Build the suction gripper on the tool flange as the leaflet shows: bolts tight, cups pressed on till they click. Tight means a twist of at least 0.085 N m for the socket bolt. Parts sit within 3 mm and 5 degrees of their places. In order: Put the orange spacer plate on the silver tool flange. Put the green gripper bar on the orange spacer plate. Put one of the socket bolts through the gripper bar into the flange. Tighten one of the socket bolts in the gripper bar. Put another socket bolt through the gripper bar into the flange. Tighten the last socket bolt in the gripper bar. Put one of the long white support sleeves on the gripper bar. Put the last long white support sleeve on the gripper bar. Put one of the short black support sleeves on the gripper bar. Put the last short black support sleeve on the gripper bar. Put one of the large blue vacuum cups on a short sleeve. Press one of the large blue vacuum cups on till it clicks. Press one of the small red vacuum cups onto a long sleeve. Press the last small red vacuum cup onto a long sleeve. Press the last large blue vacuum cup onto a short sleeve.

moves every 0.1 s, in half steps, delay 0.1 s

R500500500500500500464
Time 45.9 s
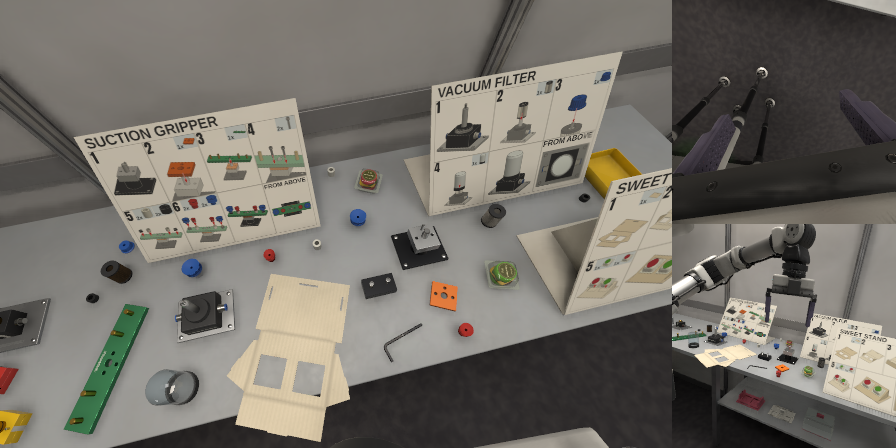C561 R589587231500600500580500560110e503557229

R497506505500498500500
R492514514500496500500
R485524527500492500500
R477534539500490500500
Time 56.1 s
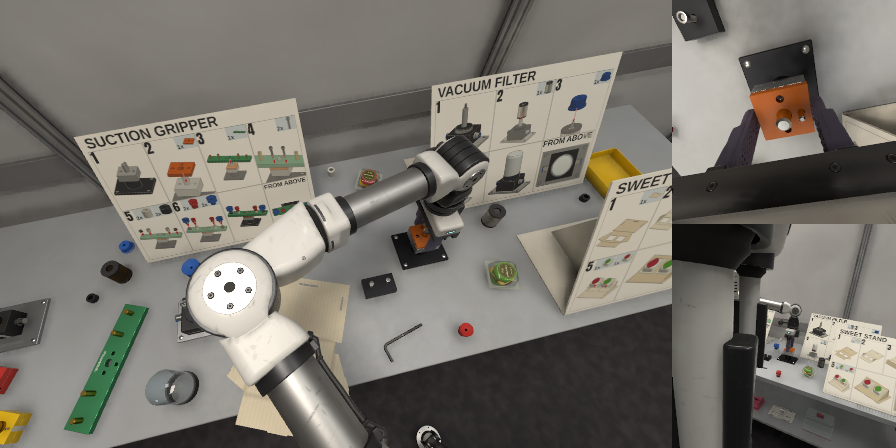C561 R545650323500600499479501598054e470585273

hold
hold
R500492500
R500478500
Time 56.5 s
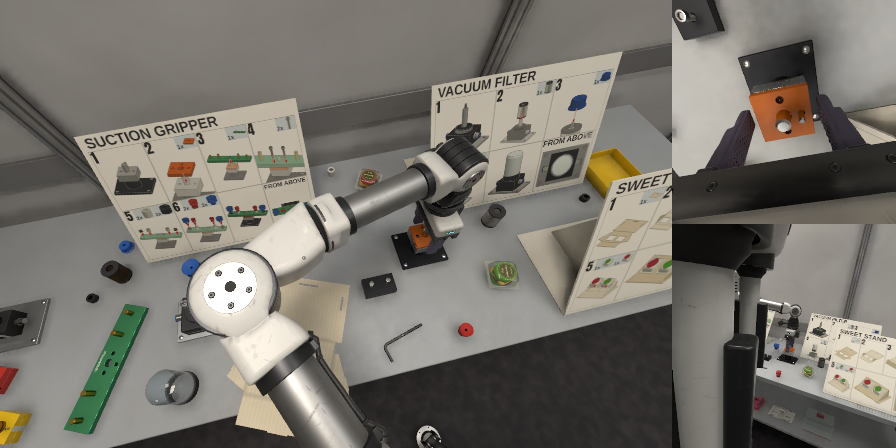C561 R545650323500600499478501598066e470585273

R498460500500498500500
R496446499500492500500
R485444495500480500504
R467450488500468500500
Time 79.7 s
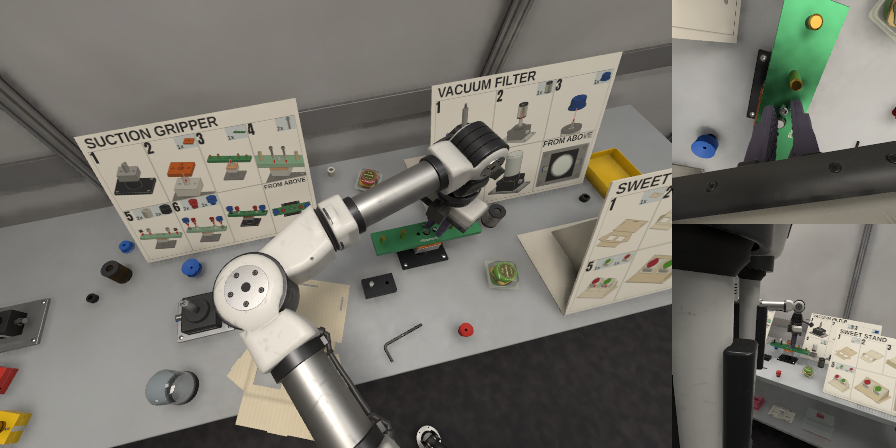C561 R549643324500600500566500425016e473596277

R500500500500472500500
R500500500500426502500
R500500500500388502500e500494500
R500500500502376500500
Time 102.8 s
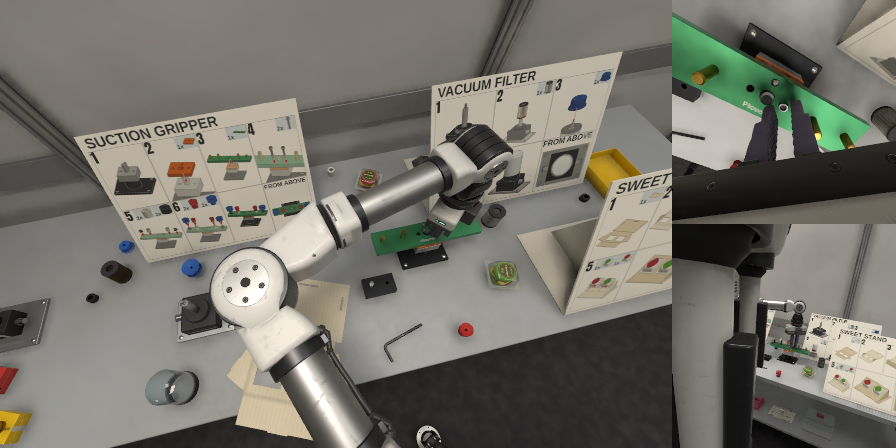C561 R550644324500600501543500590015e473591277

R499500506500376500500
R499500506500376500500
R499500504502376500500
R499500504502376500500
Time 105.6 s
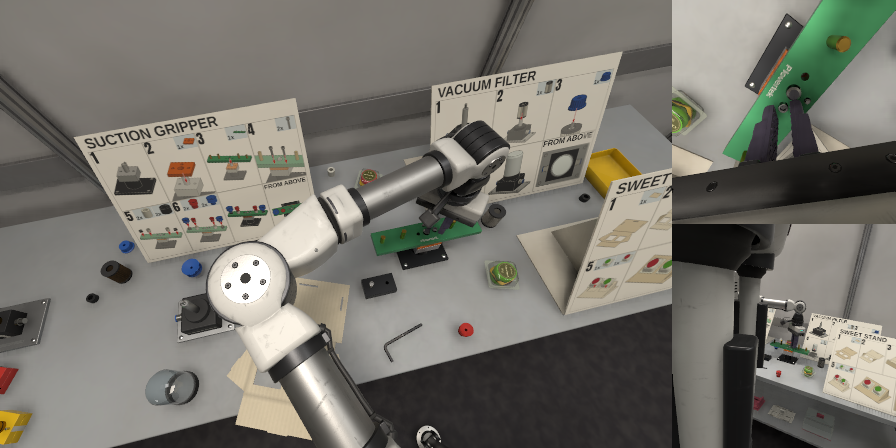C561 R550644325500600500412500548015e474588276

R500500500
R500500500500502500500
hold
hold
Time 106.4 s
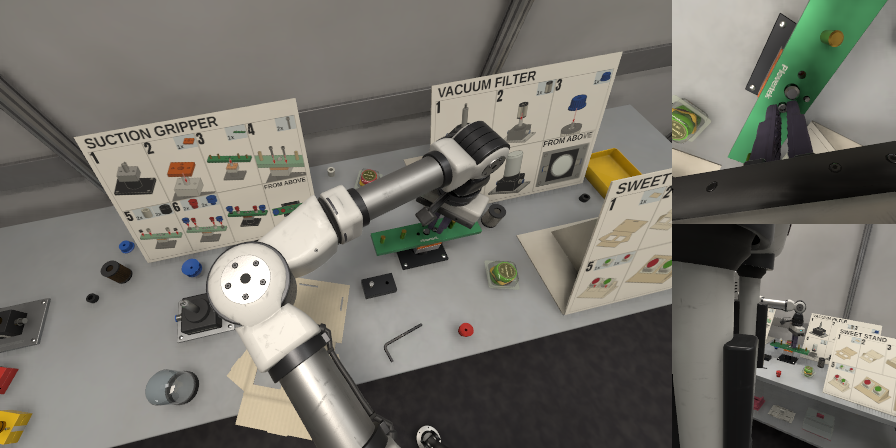C561 R550644325500600500425500566008e473588276

R503500495500624500500
R501500494498624500500
R501500494498624500500e498516500
R499500494498624500500
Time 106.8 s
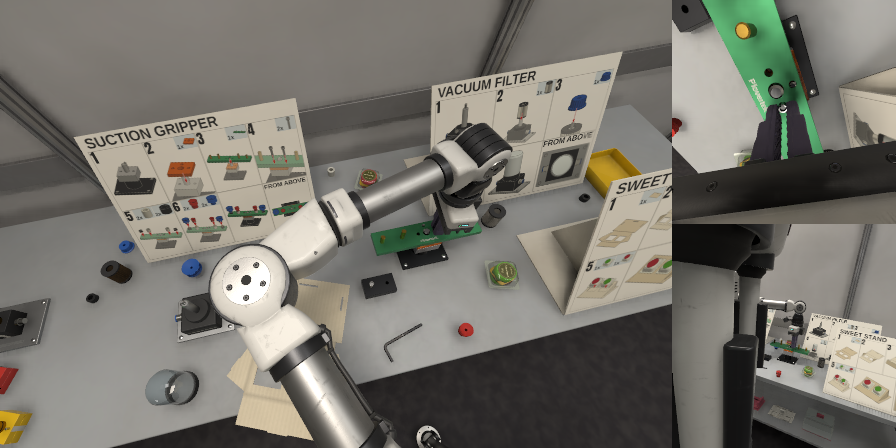C561 R550644324499600500502500600008e473590277

R499500494498616500510
R499500496500574500507
R500500498500518500500
R500500500500452500500
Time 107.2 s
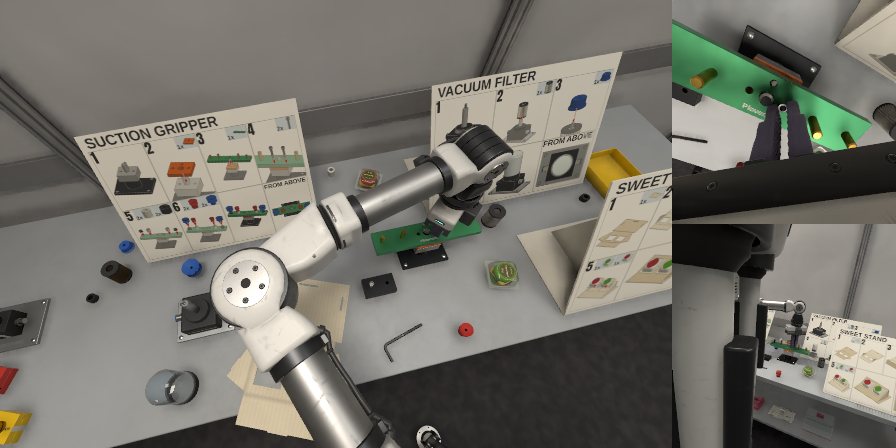C561 R550644324499600501562499579010e473593277

R501500504500404500500
R501500506500380500500e505494503
R501500506500376498500
R499500506500376498500
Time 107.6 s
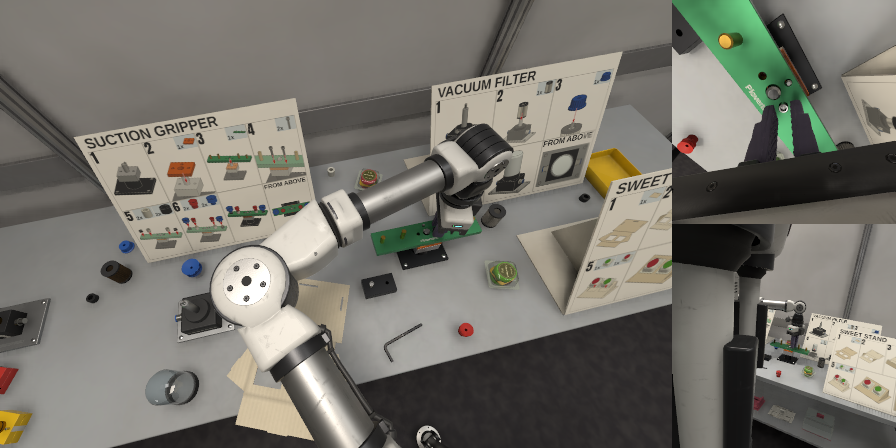C561 R550644324499600500500500600015e473591277

R497500505500376500500
R497500505500376500500
R497500505502384502485
R496500503500426502500
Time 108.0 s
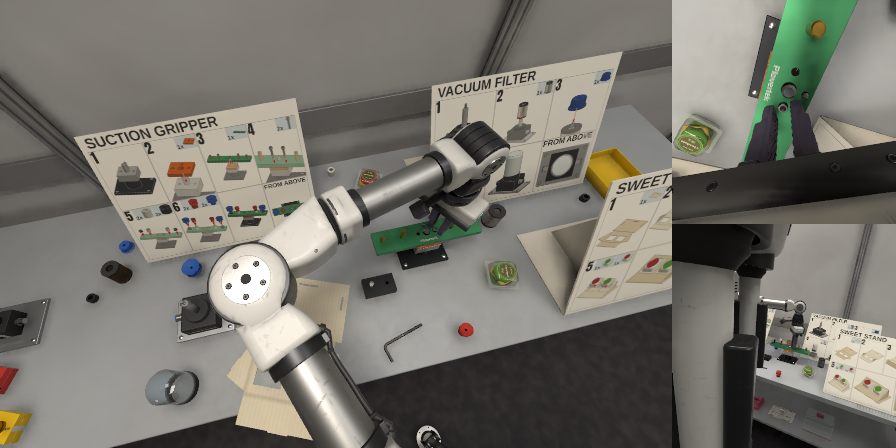C561 R550644325500600500423500564015e473589277

R500500500500470500500
hold
hold
hold
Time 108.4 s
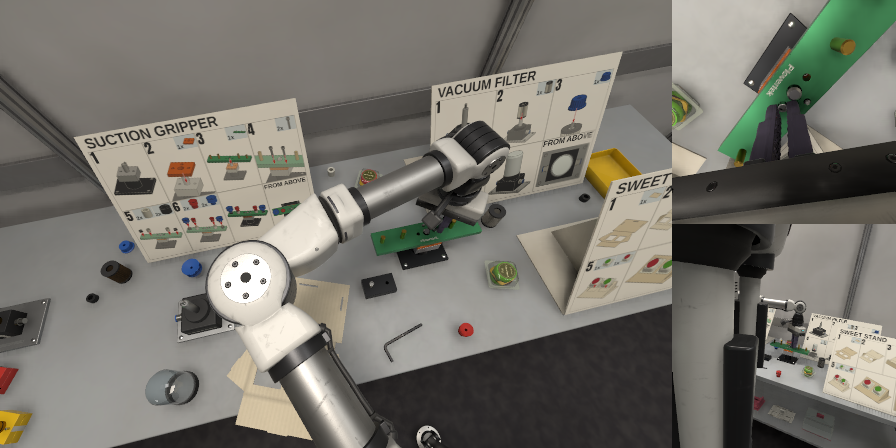C561 R550644326500600500411499545008e474587276

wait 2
R502500498500550500500e498512500
R503500495500600500500
R503500495500624500500
R503500495498626500500
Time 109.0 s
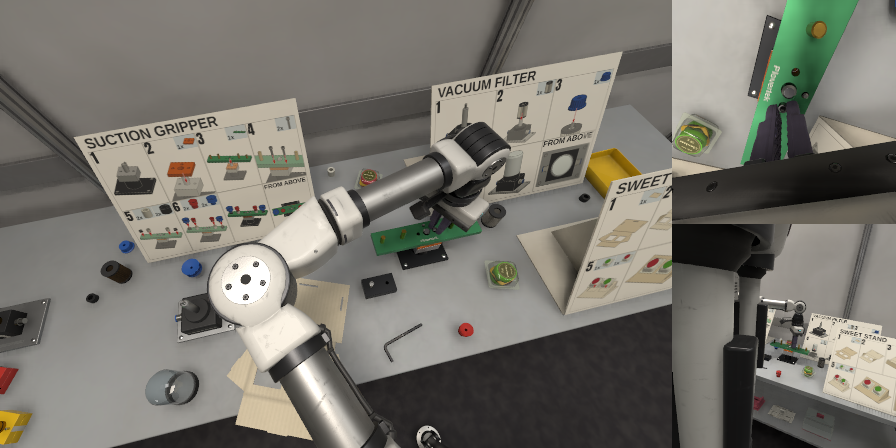C561 R550644325500600501447499585009e473590277

R503500493498628500500
R501500494498628500500
R499500494500628500500
R499500494498618500500
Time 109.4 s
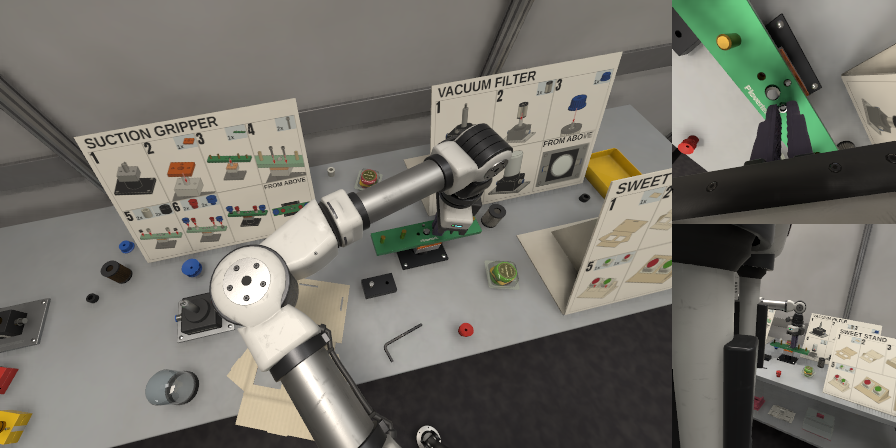C561 R550644324499600501523500597008e473591277

R499500496498578500500e498514500
R499500496498532500500
hold
hold
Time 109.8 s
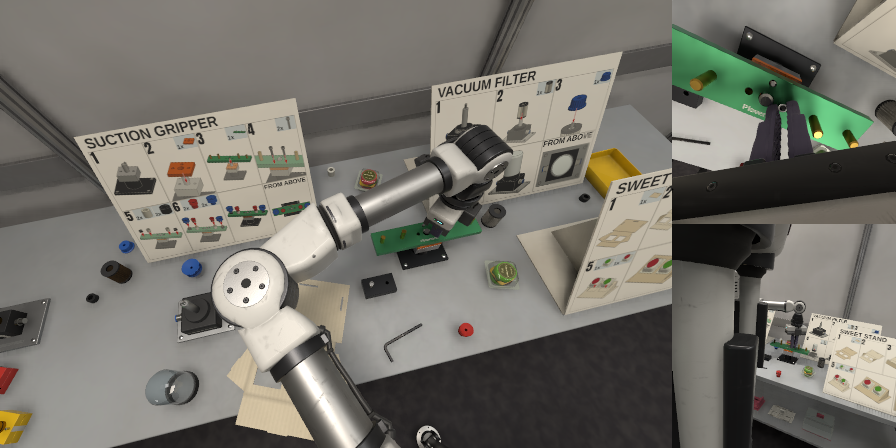C561 R550644323499600501564500577009e473593277

R500500498500500500510
R500500498500500500506
hold
hold
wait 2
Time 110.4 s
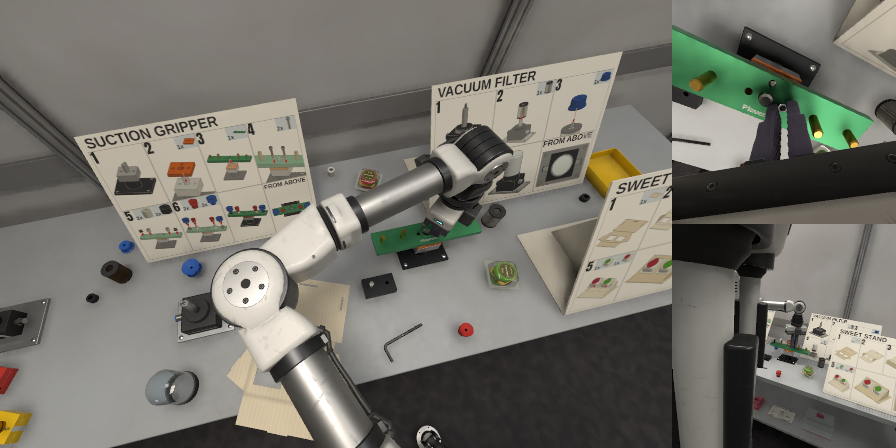C561 R550644324499600501564499577009e473593277

hold
hold
R500498502
R500486502
R500472500500498500511
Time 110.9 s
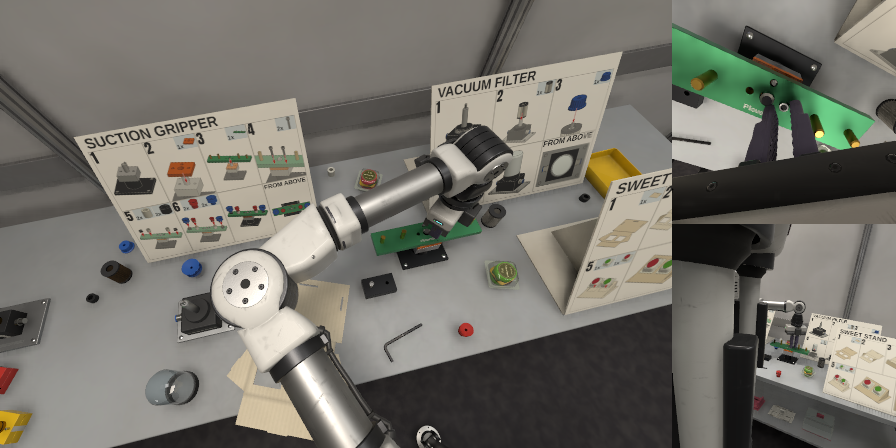C561 R550644323499600501564500577015e473593277

R498460498500490500500
R493456495500478500500
R481466487500458500500
R470480479500440500500
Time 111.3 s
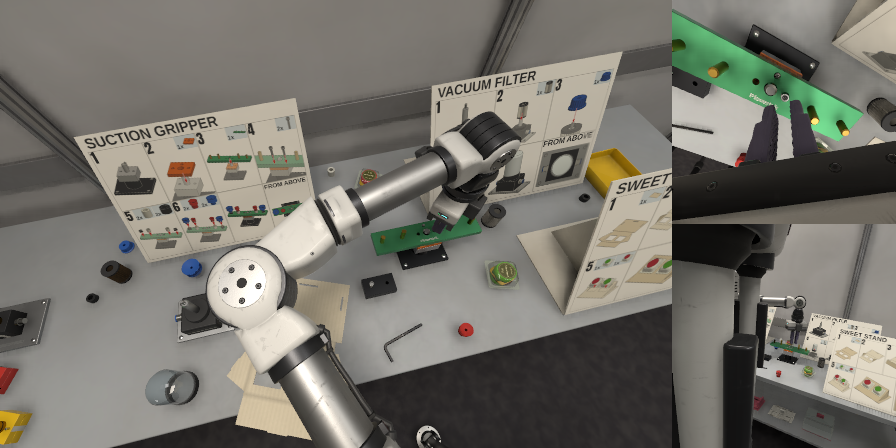C561 R550637323500600501558500582015e473589276

R460490473500426500500
R456494470500420500500
R453496468500418500500
R453494468500418500500
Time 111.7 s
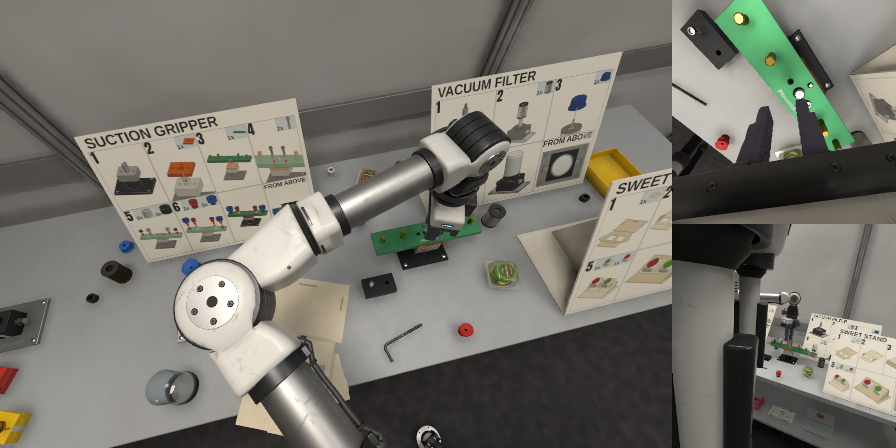C561 R541634317499600500506500600026e464585267

R455494468500420500500
R455496468500420500500
R453496468500418500500e464490450
R453496468500418500500
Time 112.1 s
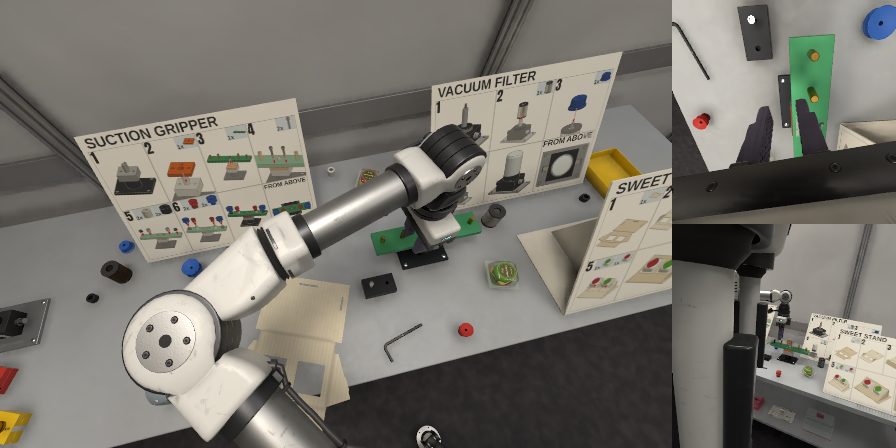C561 R533633311499600501457499590026e458582260

R453496468500418500500
R455496468500420500500
R455496468500420500500
R456500470500420500500
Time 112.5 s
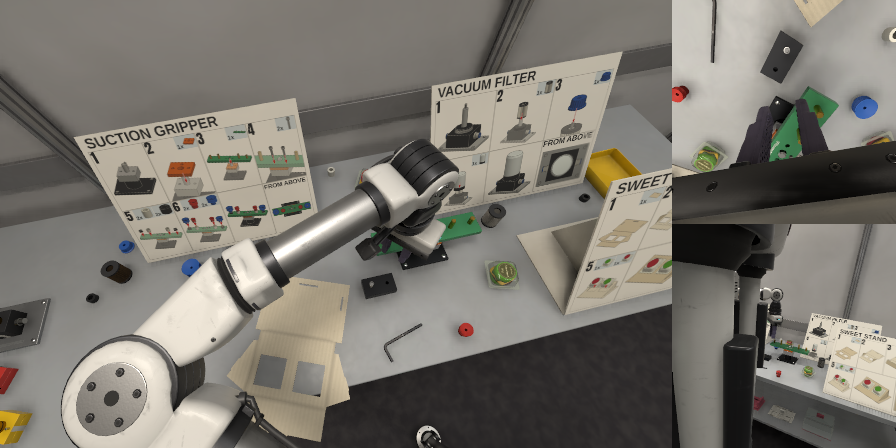C561 R523632305499600501414499551026e452579249

R461516475500418500500
R470532481500422500500
R484546489500440500500
R493552495500462500500
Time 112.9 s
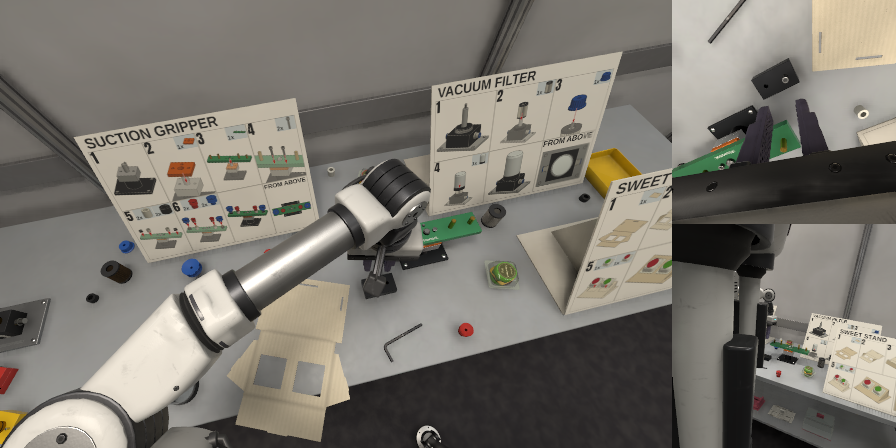C561 R515636299500600500400500491026e447576238

R500546498500482500500
R502534500500494500500
R502518502
hold
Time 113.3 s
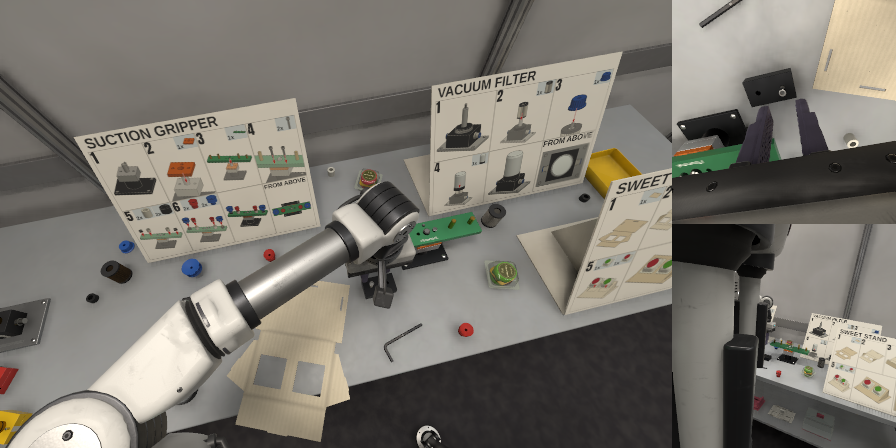C561 R515645299500600500402500479026e447579239

hold
hold
R500512498
R500526498500498500500
R502540498e497526507
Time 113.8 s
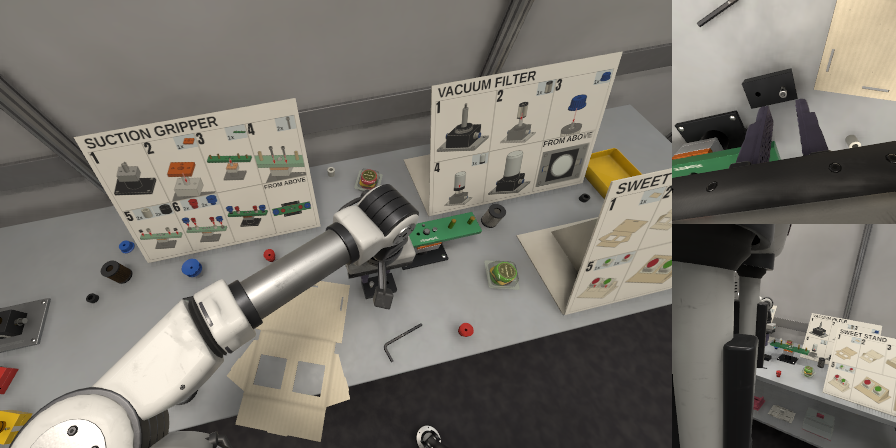C561 R515646299500600500402500479026e447579239

R502546500500498500500
R502542500
R500530500
R500516498
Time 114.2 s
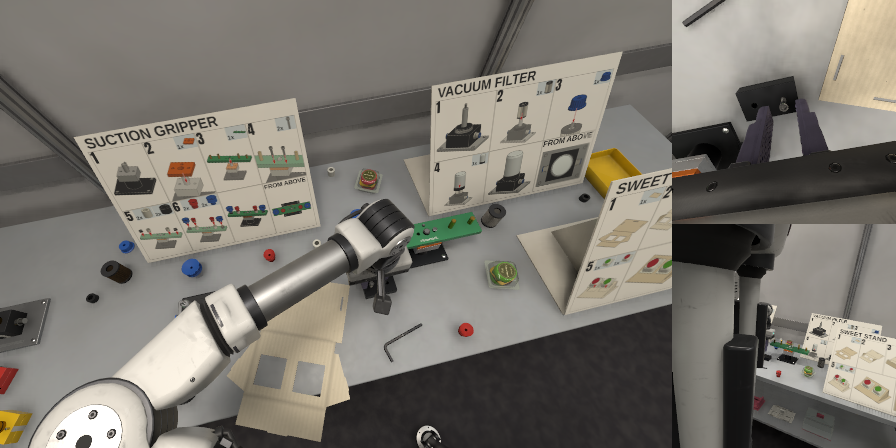C561 R515654299500600500402500478026e446584241

R500504500500500500475
R500500500
hold
hold
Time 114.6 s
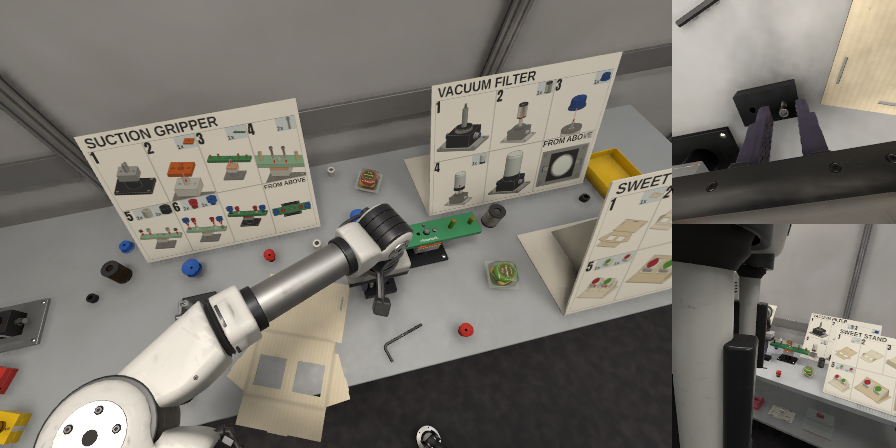C561 R515656299500600500402500478026e446585241

hold
hold
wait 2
R500498500
R500486500
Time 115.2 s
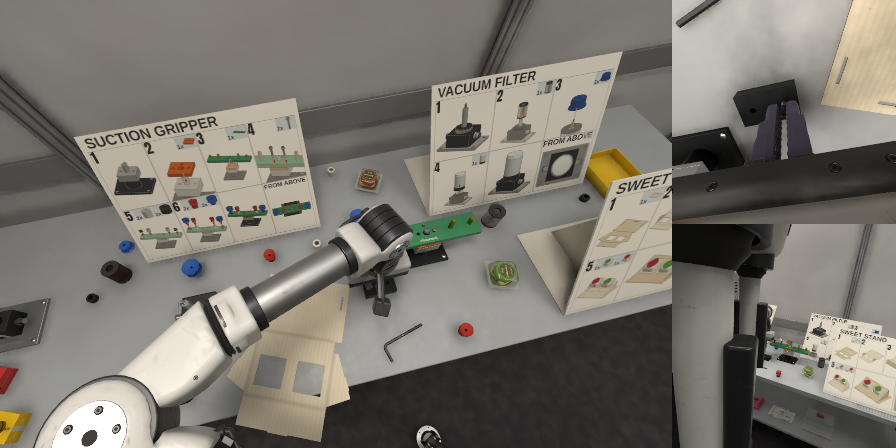C561 R515656299500600500402500478008e446585241

R500472500500498500500
R500456502500492500500
R503446504500482500500
R512436512500458500500
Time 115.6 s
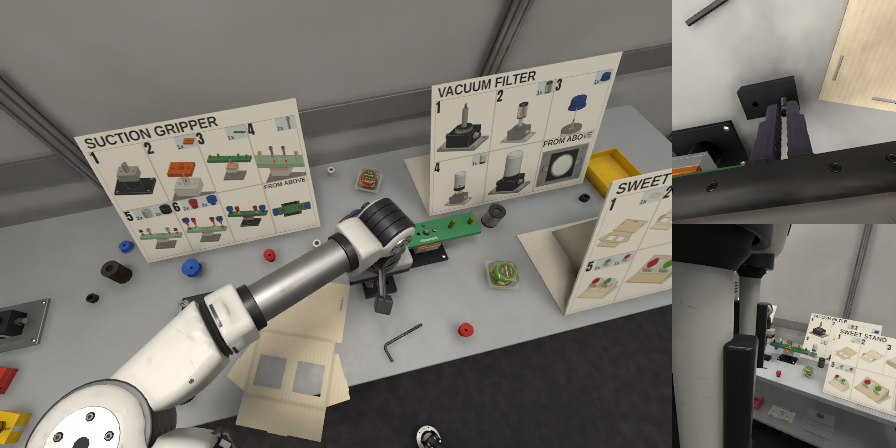C561 R515650299500600500403500474008e447580240

R522432520500432500500
R535436534500420500500
R547446542500418500500e538460550
R554458549500418500500e539490564
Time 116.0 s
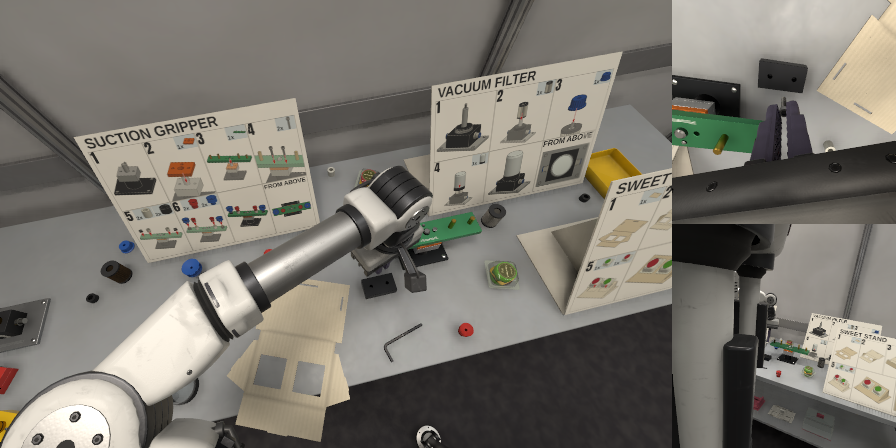C561 R519638303500600500421500439008e451572243

R556466550500418500500e543494565
R557470552500420500500e545496563
R554470551500422500500e544498559
R547478544500430500500e542496549
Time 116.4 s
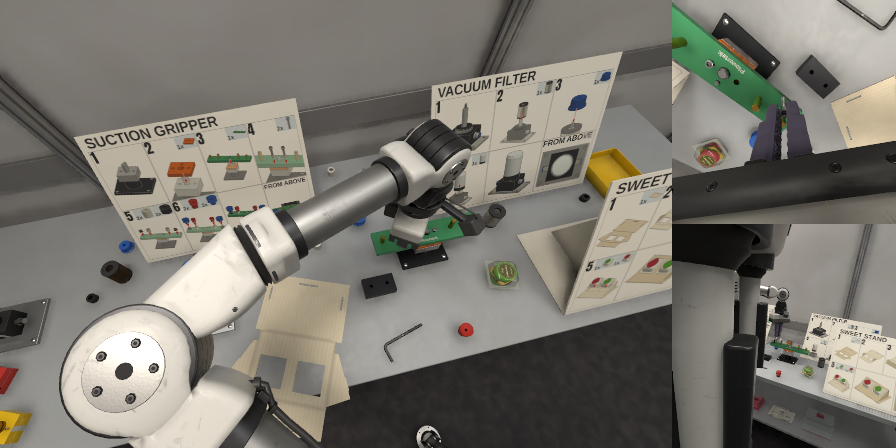C561 R532629314500600500474500403008e462570260

R540488537502440500500e540488537
R532510529502446500500
R522530520500450500500
R510540510500466500500
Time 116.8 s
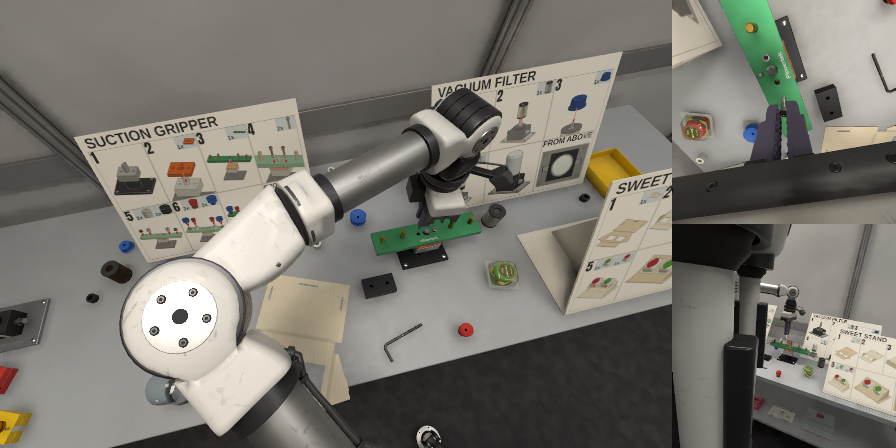C561 R539628321500600500512500401008e468568265

R503534506500482500500
R500518500
R502506500
hold
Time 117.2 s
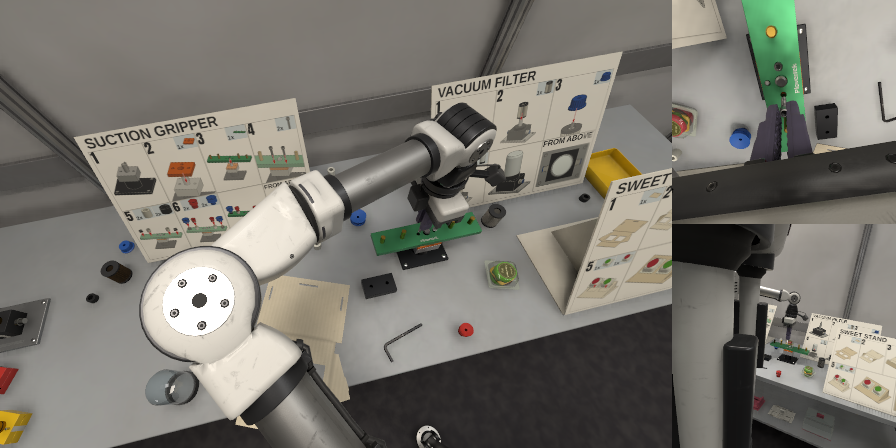C561 R541634322500600500528500404008e469569267

hold
R498508500
R498518500502500502500
R498520498
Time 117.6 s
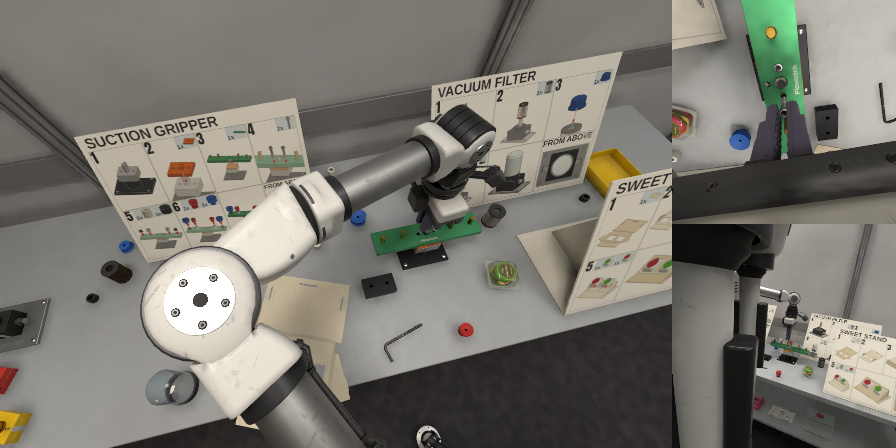C561 R541635322500600500528500404008e469570267

R500518500
R500522500
R500526502
R500526500
